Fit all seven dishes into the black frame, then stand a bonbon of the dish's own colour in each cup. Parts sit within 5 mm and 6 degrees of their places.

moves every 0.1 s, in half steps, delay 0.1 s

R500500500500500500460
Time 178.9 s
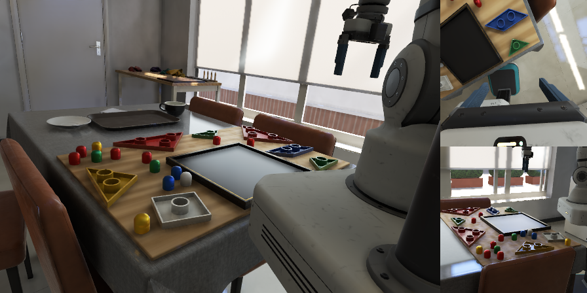C518 R591505435500600500594500533110e578404353

R499500504500500500460
R494500509500498500460
R484510524500496500460
R471524547500494500460
R457540571500490500466
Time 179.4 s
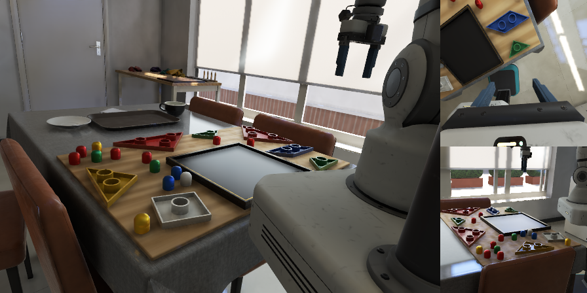C518 R589506438500600501594500535077e578404355

R447552586500486500500
R442558593500486500500
R439560594502486501500
R439562596502484501500
R439562596502484501500
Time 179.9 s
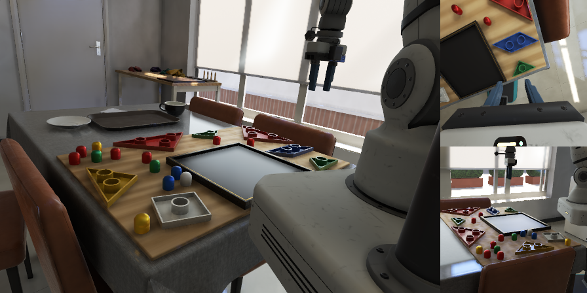C518 R575520460500600500589499545047e576411379

R440562599502486501500
R440560599502486501500
R440560597502484501500
R439560596502484501500
R440560597502486501500
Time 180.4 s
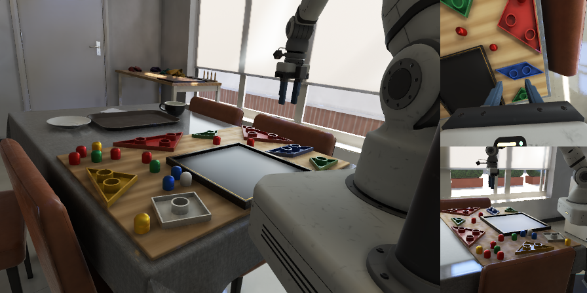C518 R560535485501600500582499557047e569426404

R440560599502486501500
R440562597502486501500
R441562595500486500500
R450560583500486500500
R461560566502490501500
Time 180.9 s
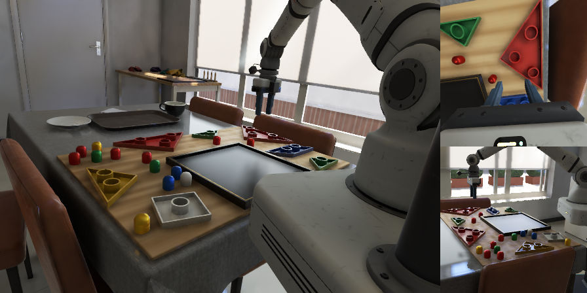C518 R545551509501600500575500566047e561450425

R475558542502494501500
R488556519
R497546507502498501500
R501530503
R500514500
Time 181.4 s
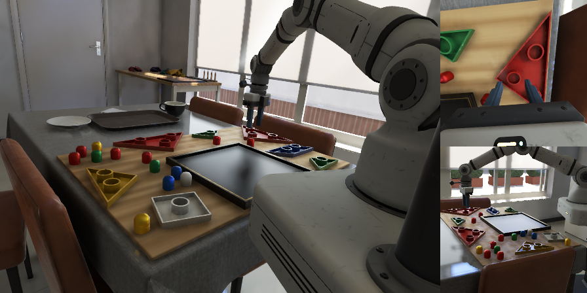C518 R540564517500600500572500570047e557468433

hold
R500500500
hold
hold
hold
R500506500
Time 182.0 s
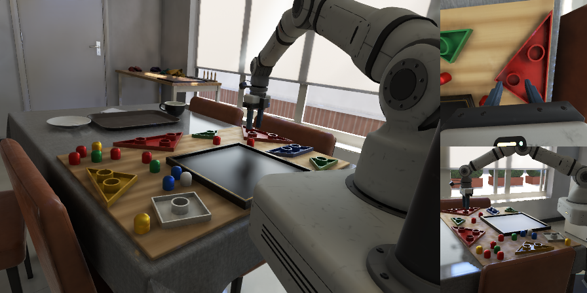C518 R540566517500600501572499570047e557468434

R500516500
R500524500499500502500
R500526500
R502522501
R500516500
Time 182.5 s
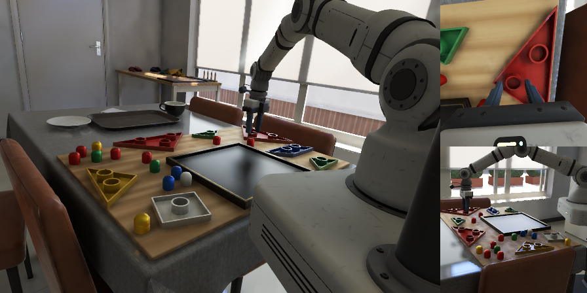C518 R540570517499600500572500570047e557471435

R500508500
hold
hold
R500500500500500500478
hold
hold
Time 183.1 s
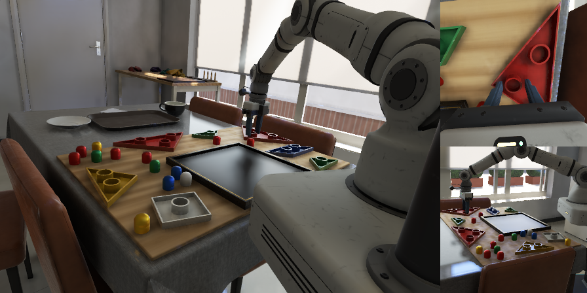C518 R540572517499600500572500570046e557473435

R501498498
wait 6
R500496500
hold
hold
hold
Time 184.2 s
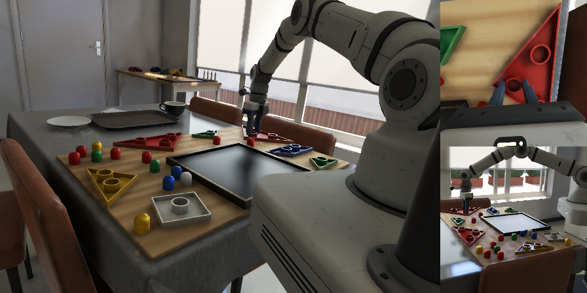C518 R540572517499600500572500570036e557472435

R501484498
R499468491503504499500
R498446471503514499500
R495436447501524498500
R495446421500538500500
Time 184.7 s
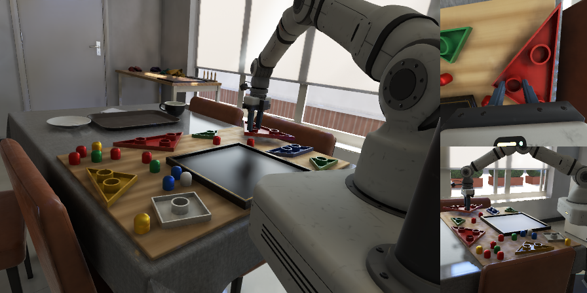C518 R540565513500600501576500565036e557466433

R493470398500548500500
R493488386498552499500
R492494385498554499500
R490496384498554499500
R490498384500554500500
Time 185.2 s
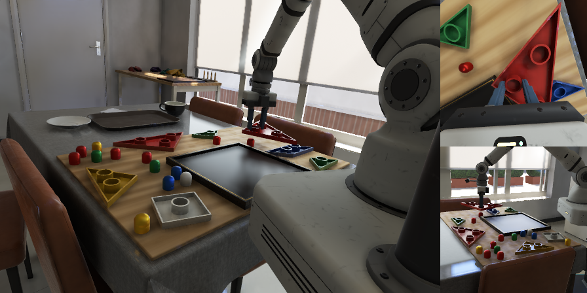C518 R538560487500600501596500527036e556443419

R492498385500554500500
R492498385498554499500
R492496385498556499500
R492496385500556500500
R492498385500554500500
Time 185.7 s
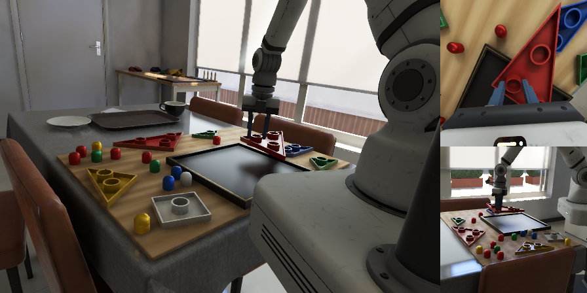C518 R535560458500600501598500479036e555429405

R492498385498554499500
R491498387498554499500
R493496392498550499500
R495498410500542500500
R496502434500532500500
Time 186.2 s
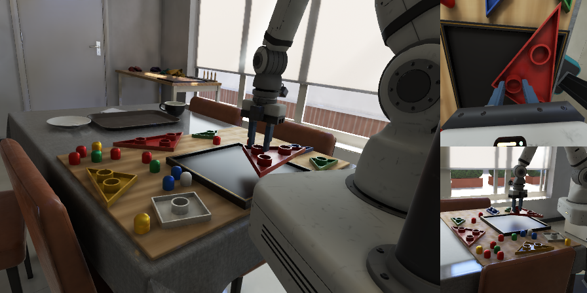C518 R533560430500600501578501437036e553420391

R498514463498518499500
R498524482498508499500
R500526496
R501520498
R502510501
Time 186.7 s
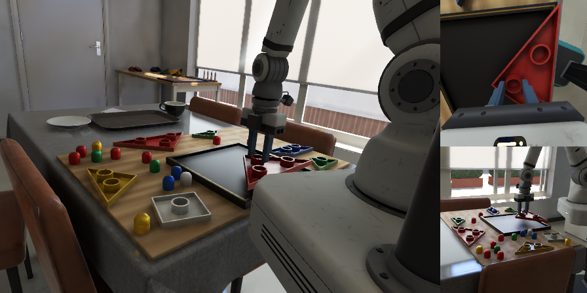C518 R533564423500600501570501428036e550420390

hold
R500498500
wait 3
R497502501
R497506501499500502500
R497514501
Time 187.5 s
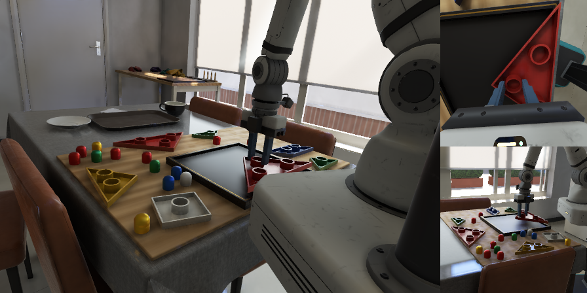C518 R533565423500600501570501428036e549421391

R500518500
R501518498
R503512497
hold
hold
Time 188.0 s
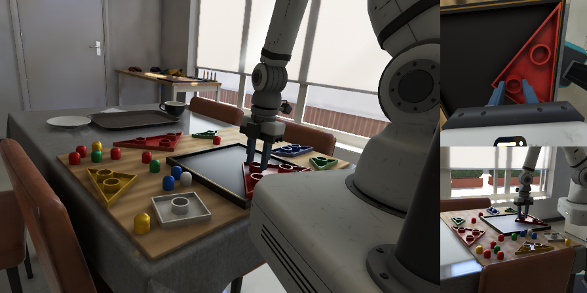C518 R532570423499600501570501428036e548424395

hold
hold
R501500496498500499510
R501500496498500499508
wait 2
R500498500
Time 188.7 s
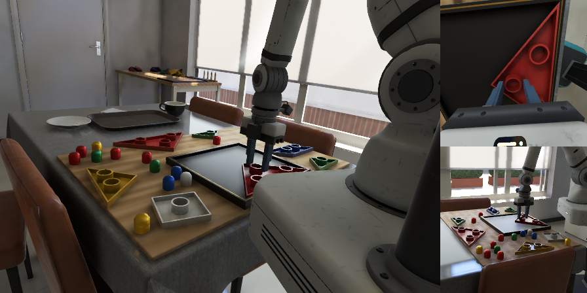C518 R533570422499600500570501428045e548424395

R499486502
R497472503500500500503
R489468506
R474474516
R449486531
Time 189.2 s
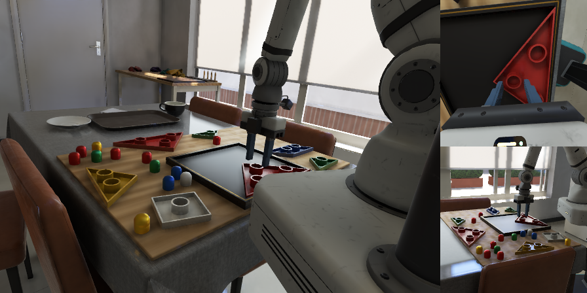C518 R532565423499600500570501428044e549421392

R425494548
R408500558
R402502564
R399500566
R397500565
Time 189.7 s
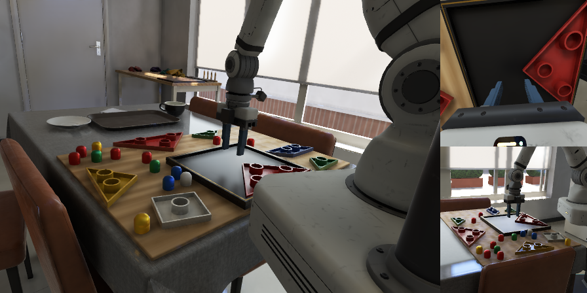C518 R513564435500600500570500428047e541426394

R397500565502500501500
R398502563
R398502563
R399500566500500500500
R399500566
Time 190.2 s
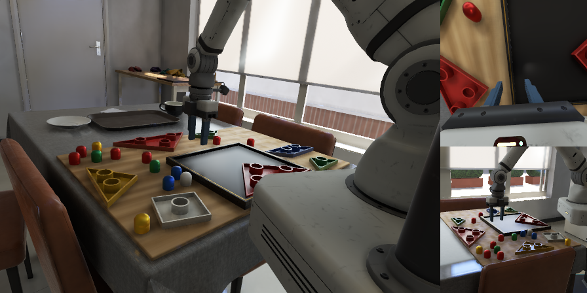C518 R487564451500600501570500428047e528439401

R402500563
R415502552
R434500541
R460500525
R480500512
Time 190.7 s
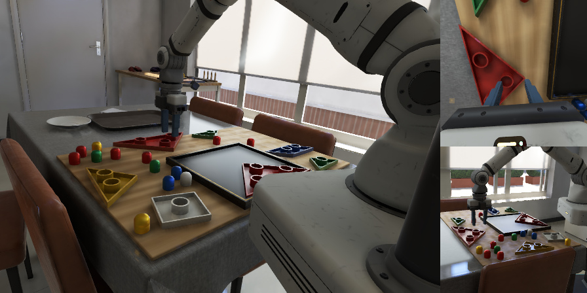C518 R465564465501600500570500428047e517456407

R495506502
R500510500
R500510500
hold
hold
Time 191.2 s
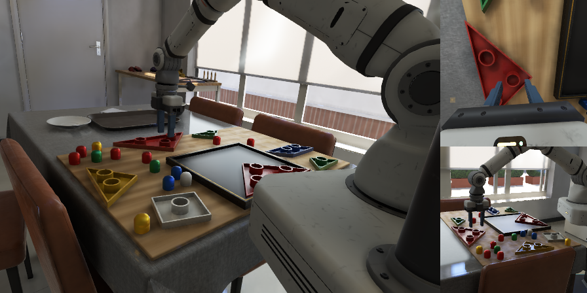C518 R462565467500600500570500428047e516459408

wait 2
R498506499
R496516500
R497526501
R499530502
R500524500
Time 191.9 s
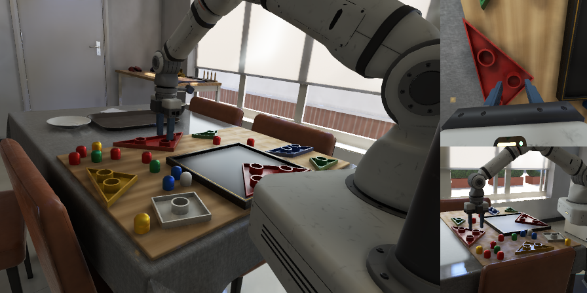C518 R462568467500600500570500428047e515461408

R500516500
R501508498
hold
hold
R500498500500500500478
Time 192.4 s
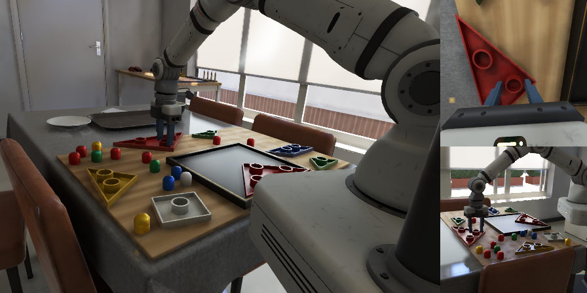C518 R462572467500600500570500428047e514463409

hold
R500500500
hold
hold
hold
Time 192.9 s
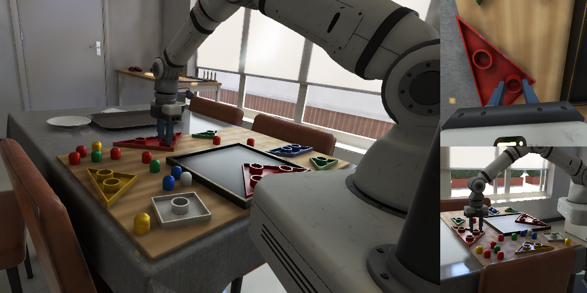C518 R462572467500600500570500428036e514463409

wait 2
R501488498
R505472493500496500500
R519448484502482501500
R536434469502468501500
R558446452500450500500
R574468437500436500500
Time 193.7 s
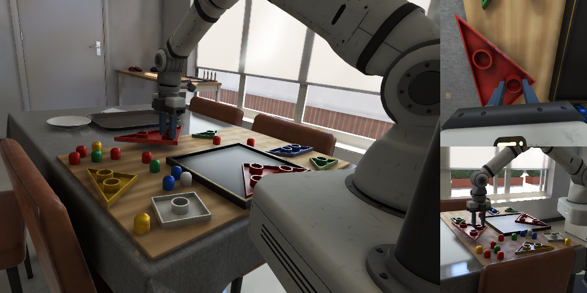C518 R465564464500600501578501437036e517454406

R585488430500430500500
R586494429500428500500
R587498427499426497500
R586498429499426497500
R587496427498426499500
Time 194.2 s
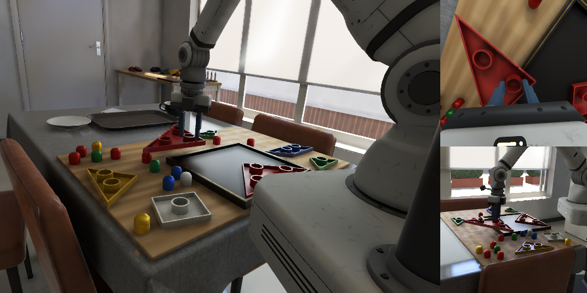C518 R486560447500600501600500493036e528435397

R587496427498426499500
R584498430500428500500
R579498435500432500500
R564496446500444500500
R546498460498458499500
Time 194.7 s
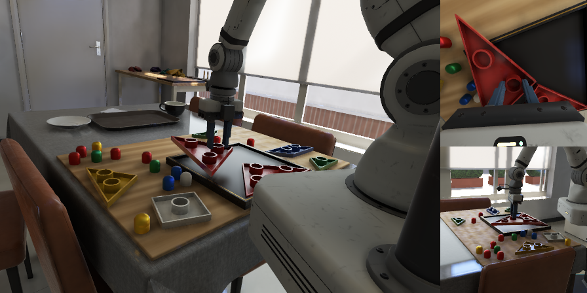C518 R507560429500600501584500554036e538424389

R526506478498478499500
R512516492498490499500
R503518499500498500500
R500516500
R501510498
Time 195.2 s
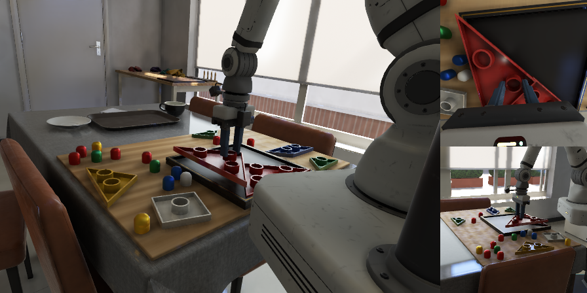C518 R514563423500600501572500570036e540422388

hold
hold
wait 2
R500502500
R499508502
R500518500
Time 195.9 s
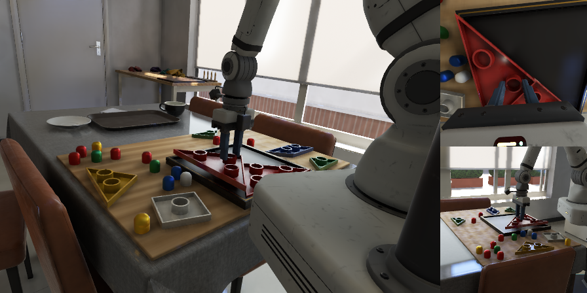C518 R514565423500600501572499570036e540423389

R500524500
R499522497
R497516497
R499508497
hold
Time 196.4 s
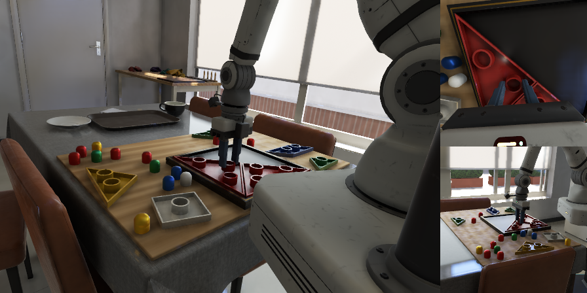C518 R513570423500600501572499570036e537427392

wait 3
R500500500
hold
hold
R500502500500500500510
R500502500500500500508
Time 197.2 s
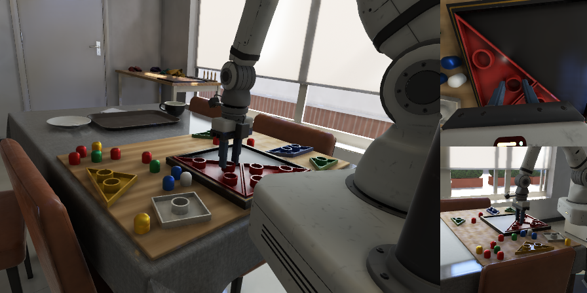C518 R513570423500600501572500570036e537427393

hold
hold
R500492500
R500480500
R495470496500504500500
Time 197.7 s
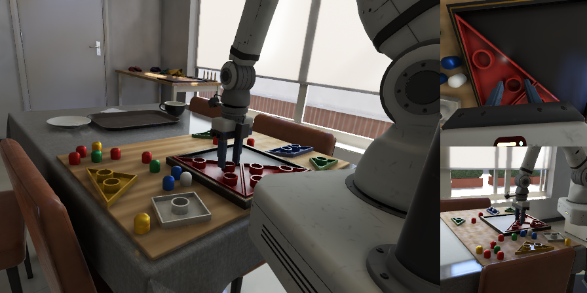C518 R513569423500600501572500570044e537427392

R486470492500510500500
R465480484500522500540
R441492475500540500540
R420498464500556500540
R405500458500568500540
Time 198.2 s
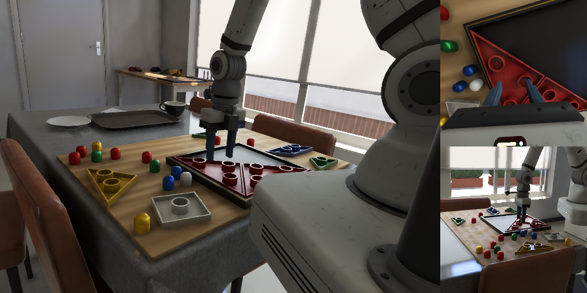C518 R505564419500600501585499553055e536424387

R397500455499572502540
R395500455499574502535
R395500455500574500500
R395500455500574500500
R396500453499574502500
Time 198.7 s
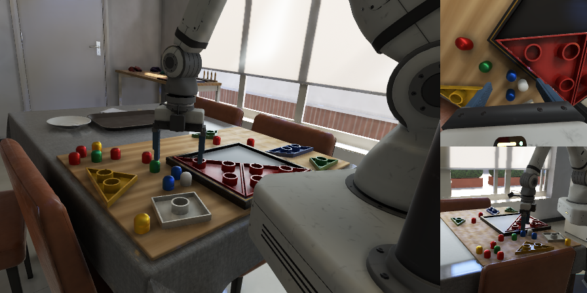C518 R479564408501600501600499493100e522428379

R395500455501574503500
R395500455501574503500
R397502455499572502500
R410500460499564502500
R428500470500552500500
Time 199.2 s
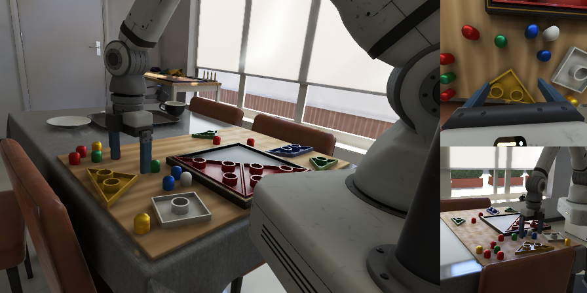C518 R452564396500600501576500435104e509435372

R454500480500534500500
R476500490499516502500
R493502497499506502500
R498508499
R500510500
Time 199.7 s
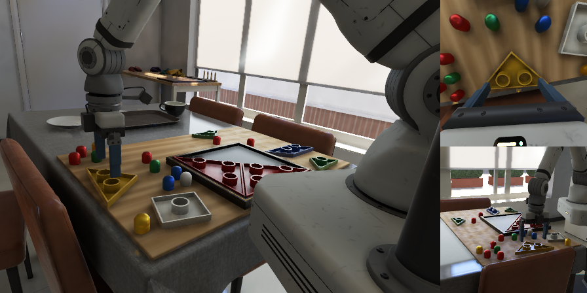C518 R444565392500600500560500420104e504440369

hold
hold
hold
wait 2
R501508498
R499516497
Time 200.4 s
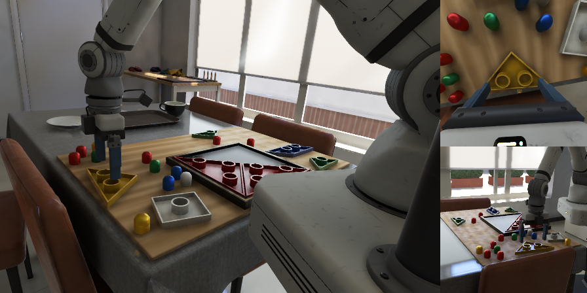C518 R444566392500600500560500420104e504440369

R499524497
R500528500
R500524500
R500516500
hold
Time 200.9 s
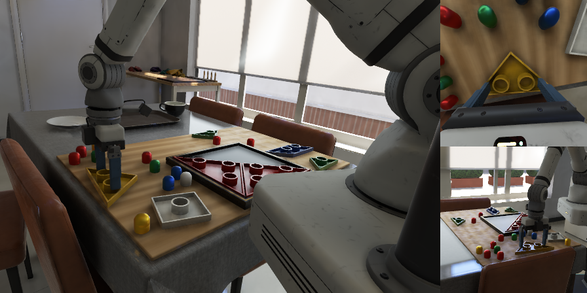C518 R444572392500600500560500420104e501444370

R500502500
hold
R500500500500500500478
hold
hold
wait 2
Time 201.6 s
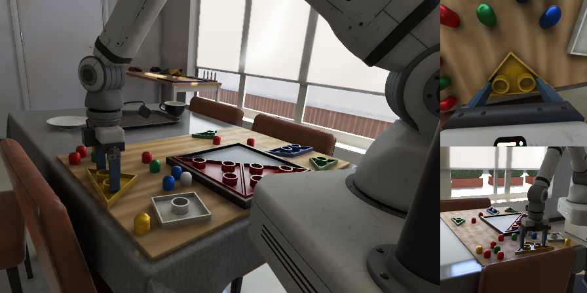C518 R444572392500600500560500420093e501444370

hold
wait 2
R501486503
R506470507500498500500
R522446520500492500500
R541434533500486500500
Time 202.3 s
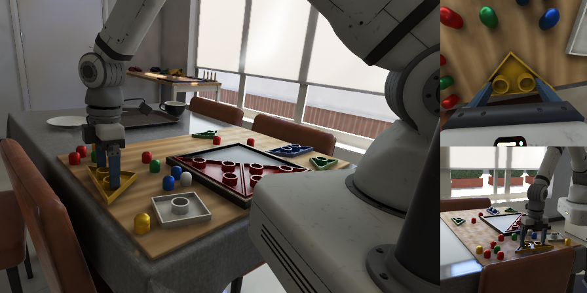C518 R444570393500600500560500420092e502442370

R560446554500480500500
R575468566500476500500
R585488574500474500500
R586494577500472500500
R588498576501472498500
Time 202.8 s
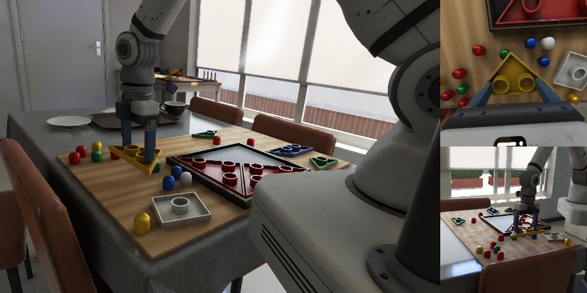C518 R459559406499600500574501432092e515432376

R586500577501472498500
R586500577501472498500
R586498577500472500500
R586498577500472500500
R587498575500472500500
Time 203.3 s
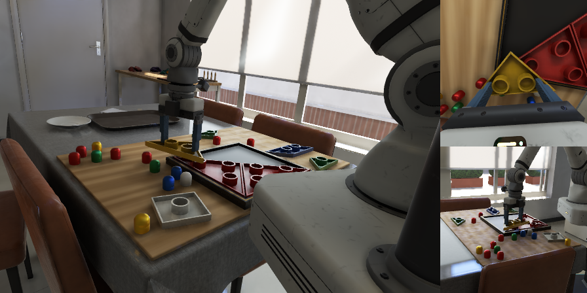C518 R482559426500600500588501453092e526429386

R587500575501472498500
R586498577503472499500
R586498577503472499500
R586498577500472500500
R584500576500472500500
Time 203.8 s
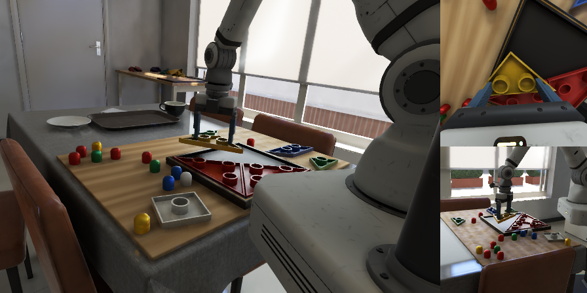C518 R504559445500600501597501476092e538429397

R581500573500474500500
R567500559501478498500
R552500544501484498500
R528512526501490498500
R513522511
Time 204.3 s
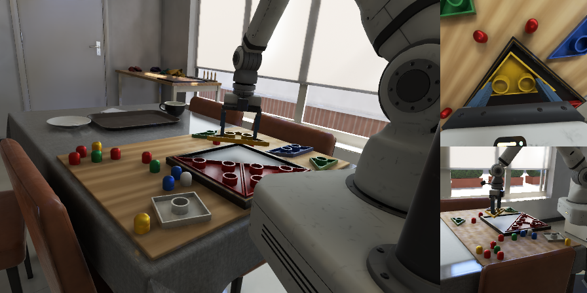C518 R522560462500600500600500497092e548432405

R501526503
R500518500502500501500
R501510498
hold
hold
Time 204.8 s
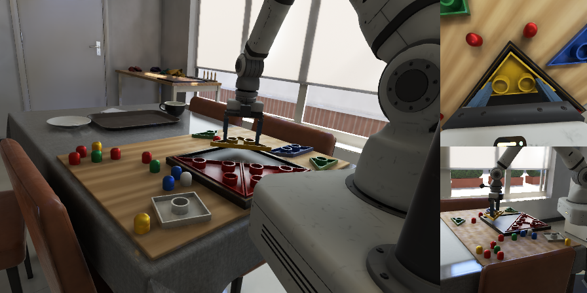C518 R524565463500600501600500499092e547435408

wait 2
R499504502
R497508501
R497516501
R500522500
R500522504
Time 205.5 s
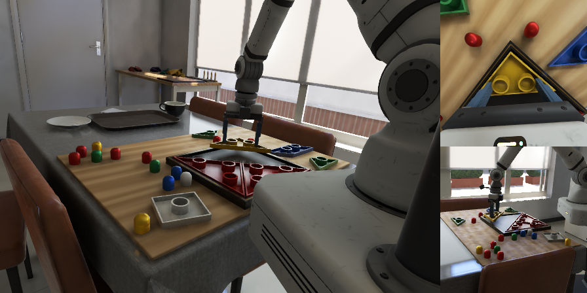C518 R524566463500600501600500499092e547436409

R502516507
R500506506
hold
R500500500
hold
